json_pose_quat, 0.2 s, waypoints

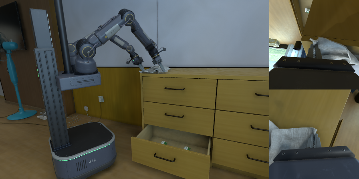R 646 -311 760, 36 -31 -88, -59 -81 5, 4. L 550 -164 760, 22 -54 -82, 90 44 -5, 4. Camera -258 -1247 921, 53 81 -24, 83 -56 -5
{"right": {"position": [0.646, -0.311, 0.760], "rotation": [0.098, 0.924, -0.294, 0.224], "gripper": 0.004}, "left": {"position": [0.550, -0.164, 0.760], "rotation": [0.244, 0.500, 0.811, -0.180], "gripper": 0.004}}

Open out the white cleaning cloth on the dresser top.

{"right": {"position": [0.647, -0.318, 0.765], "rotation": [0.073, 0.913, -0.322, 0.237], "gripper": 0.000}, "left": {"position": [0.549, -0.165, 0.766], "rotation": [0.259, 0.509, 0.807, -0.151], "gripper": 0.000}}
